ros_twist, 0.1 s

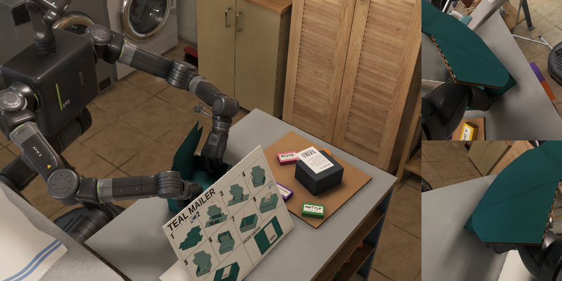R 576 -97 893, 9 -1 -100, -8 100 -2, 27, tips 14 30 124, 23 72 125, 7 72 124, -10 41 58, -22 40 54. L 555 105 894, 6 3 -100, 0 100 3, 4, tips 16 -38 123, 22 -57 124, 6 -56 123, -10 -44 55, -22 -42 51. Base. Camera 1258 -1155 2279, -37 66 -66, 88 48 -1

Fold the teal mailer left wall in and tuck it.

right_twist: {linear: {x: 0.004, y: 0.007, z: -0.003}, angular: {x: -0.15, y: -0.06, z: -0.01}}
right_gripper: {position: 0.013}
right_thumb: {thumb_x: -0.001, thumb_y: -0.010, thumb_z: -0.003}
right_index: {index_x: 0.000, index_y: 0.000, index_z: 0.000}
right_middle: {middle_x: -0.009, middle_y: 0.008, middle_z: 0.010}
right_ring: {ring_x: 0.000, ring_y: 0.000, ring_z: 0.000}
right_little: {little_x: 0.000, little_y: 0.000, little_z: 0.000}
left_twist: {linear: {x: 0.003, y: 0.005, z: -0.002}, angular: {x: 0.00, y: 0.00, z: 0.00}}
left_gripper: {position: 0.000}
left_thumb: {thumb_x: 0.000, thumb_y: 0.000, thumb_z: 0.000}
left_index: {index_x: 0.000, index_y: 0.000, index_z: 0.000}
left_middle: {middle_x: 0.000, middle_y: 0.000, middle_z: 0.000}
left_ring: {ring_x: 0.000, ring_y: 0.000, ring_z: 0.000}
left_little: {little_x: 0.000, little_y: 0.000, little_z: 0.000}
cmd_vel: {linear: {x: 0.000, y: 0.000}, angular: {z: 0.00}}
